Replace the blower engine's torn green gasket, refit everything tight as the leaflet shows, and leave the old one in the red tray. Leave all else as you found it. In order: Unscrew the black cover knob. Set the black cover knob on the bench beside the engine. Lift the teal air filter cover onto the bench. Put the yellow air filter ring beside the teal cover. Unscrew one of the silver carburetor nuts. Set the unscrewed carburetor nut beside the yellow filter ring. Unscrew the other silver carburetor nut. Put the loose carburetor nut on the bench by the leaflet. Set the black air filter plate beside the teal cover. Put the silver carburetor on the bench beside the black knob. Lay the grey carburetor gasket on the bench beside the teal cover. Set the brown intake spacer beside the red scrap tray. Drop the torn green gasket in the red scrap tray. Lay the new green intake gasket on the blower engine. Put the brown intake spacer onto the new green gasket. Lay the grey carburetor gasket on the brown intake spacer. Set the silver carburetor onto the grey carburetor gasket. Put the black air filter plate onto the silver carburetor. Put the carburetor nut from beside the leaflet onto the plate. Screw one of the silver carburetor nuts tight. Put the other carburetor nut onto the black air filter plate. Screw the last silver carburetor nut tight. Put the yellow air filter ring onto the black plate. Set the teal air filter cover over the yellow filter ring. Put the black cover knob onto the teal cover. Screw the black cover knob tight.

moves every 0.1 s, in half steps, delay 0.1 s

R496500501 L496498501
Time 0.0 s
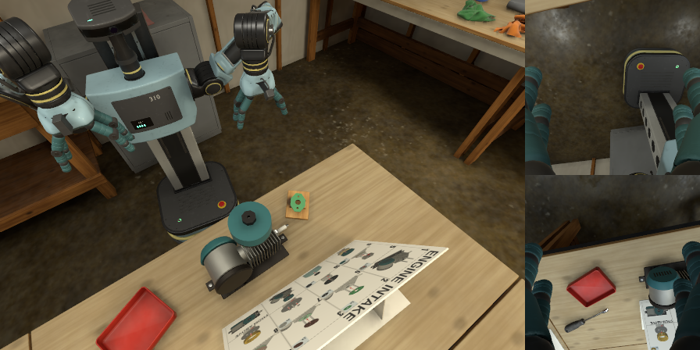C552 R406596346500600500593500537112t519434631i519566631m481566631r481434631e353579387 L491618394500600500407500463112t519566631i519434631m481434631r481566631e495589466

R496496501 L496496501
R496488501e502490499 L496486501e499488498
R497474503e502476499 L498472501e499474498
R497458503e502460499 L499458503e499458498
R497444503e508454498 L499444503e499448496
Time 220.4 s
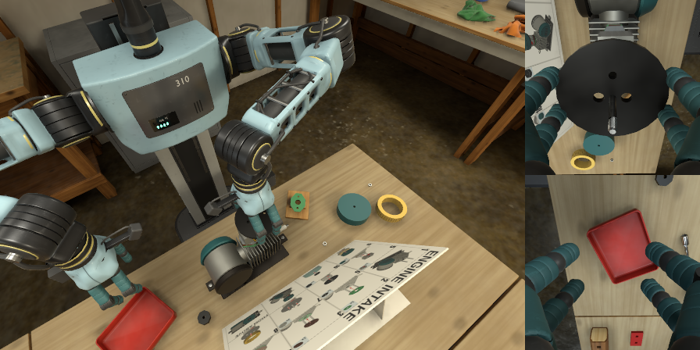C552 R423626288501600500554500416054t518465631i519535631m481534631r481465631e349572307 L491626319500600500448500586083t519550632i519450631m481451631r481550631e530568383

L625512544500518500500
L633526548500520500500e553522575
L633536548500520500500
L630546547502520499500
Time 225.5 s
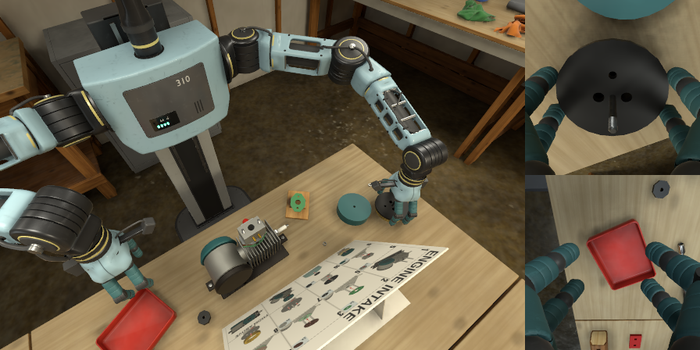C552 R430626291500600500554500416054t518465631i519535631m481534631r481465631e354569304 L585671349501600501495499600090t519553632i519447631m481447631r481553631e550594413

R616496562 L487446504500496500500m500497500
R621496562 L469426508500490500500r500501500
R621496564 L438412516500482500500
R621496564e627482504 L412410520500474500500
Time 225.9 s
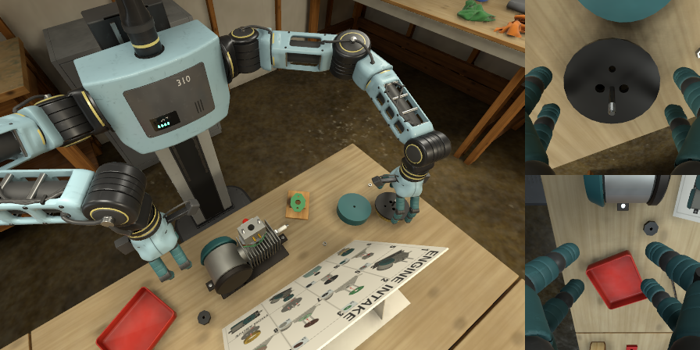C552 R449625300499600500554500416054t518465631i519535631m481534631r481465631e372563301 L583665349501600500493500600100t519558631i519442631m481442631r481558631e550590416

R619498565e628484514 L392412522501470502500
R619498563499502498500e624490521 L386414524501466502500
R611498557e615496526 L384416524501466502500
R601496552e601502529 L382416525501466502500
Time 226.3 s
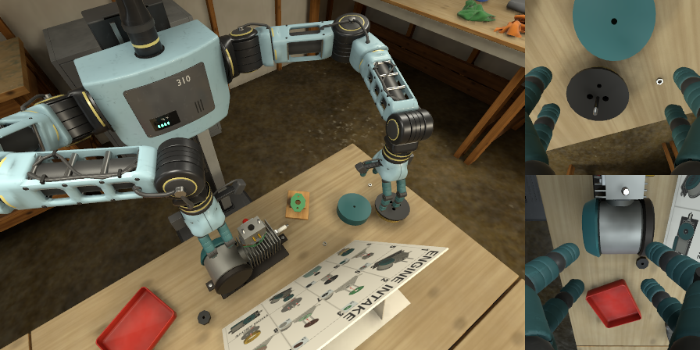C552 R469625310499600500554500416054t518465631i519535631m481534631r481465631e393560302 L568650352501600500478501597100t519558631i519442631m481442631r481558631e551584427

R576498541e577504526 L381416523501466502500
R553498529 L381416523501466502500
R528498516 L390420523503468501500
L399428520503472501500
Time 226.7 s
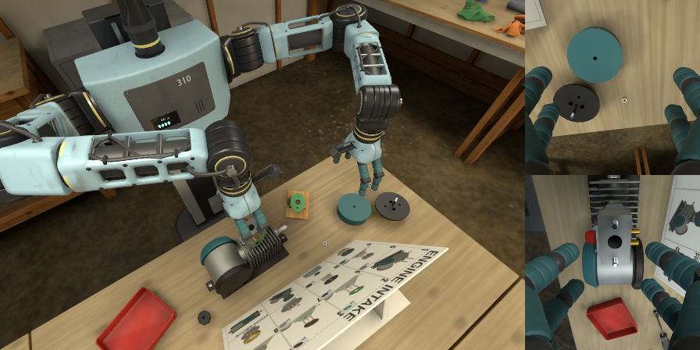C552 R483625317499600500553500416054t518465631i519535631m481534631r481465631e408560306 L550637356501600499459501591100t519558631i519442631m481442631r481558631e550581433

L423444516503478503500e497478497
L445462511501484504500e497480497
L468478506
L482490504501496502500
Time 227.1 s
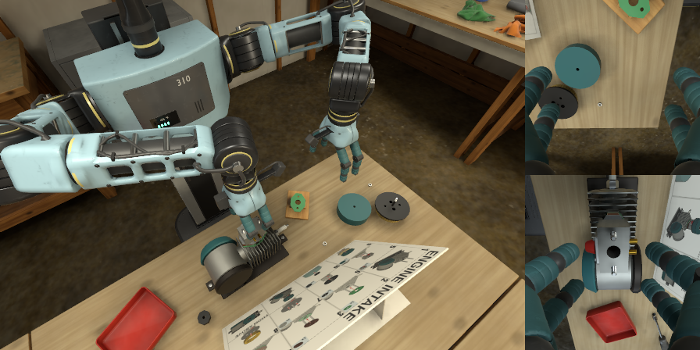C552 R485625318500600500554500416054t518465631i519535631m481534631r481465631e409560307 L536627359501600500447501585100t519558631i519442631m481442631r481558631e550578434

hold
hold
hold
hold
L498498501
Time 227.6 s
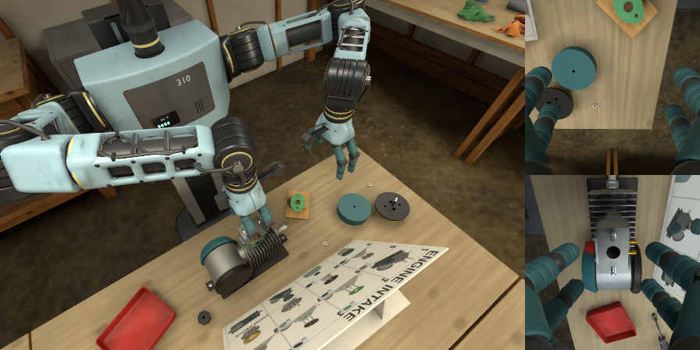C552 R485625318500600500554500416054t518465631i519535631m481534631r481465631e409560307 L535626359500600500446500584100t519558631i519442631m481442631r481558631e550577434

R496500499
R495500497
hold
hold
R496498499
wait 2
R497512503 Lt500490500i500510500m500510500r500490500
